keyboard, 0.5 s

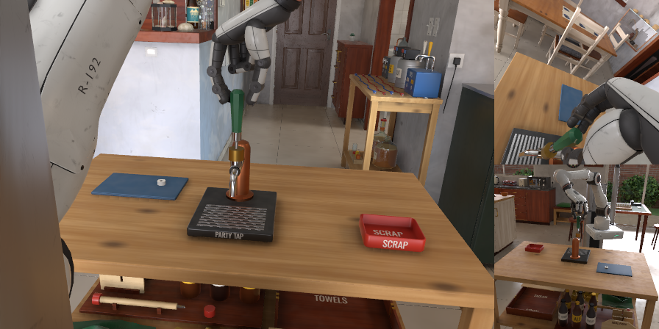R -13 154 839, 0 100 -2, -89 1 45, 34, tips 22 39 177, 34 94 179, 9 94 178, -14 58 90, -31 56 83. Camera 443, 1 34 94, 100 -3 0

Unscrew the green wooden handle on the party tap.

> a2 r1 s2 e42 ring 0 -1 3 little 0 0 1
